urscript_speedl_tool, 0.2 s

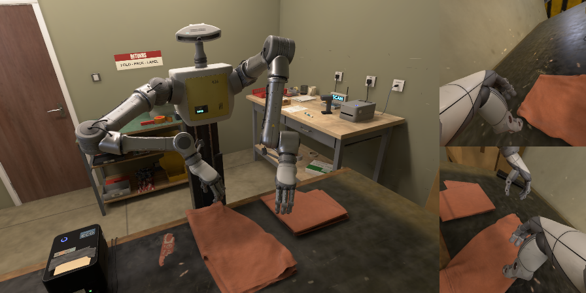R -72 568 796, -1 99 13, 77 9 -64, 53, tips 13 16 134, 25 85 135, 7 85 135, -11 86 131. L 171 568 699, -9 99 -12, 18 13 97, 53, tips 13 -16 134, 25 -85 135, 7 -86 135, -11 -86 131. Base. Camera 768, -3 42 91, 100 8 0

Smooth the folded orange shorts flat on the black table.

speedl(in_tool([-0.014, 0.008, 0.008, -0.02, 0.02, 0.06]), a=5) # right
rq_move(123) # right
set_thumb([0.000, 0.000, 0.000]) # right
set_index([0.000, 0.000, 0.000]) # right
set_middle([0.000, 0.005, 0.000]) # right
set_ring([0.000, 0.000, 0.000]) # right
speedl(in_tool([0.000, 0.000, 0.000, 0.00, 0.00, 0.00]), a=5) # left
rq_move(124) # left
set_thumb([0.000, 0.000, 0.000]) # left
set_index([0.000, 0.000, 0.000]) # left
set_middle([0.000, 0.000, 0.000]) # left
set_ring([0.000, 0.000, 0.000]) # left
set_base([0.000, 0.000, 0.00])
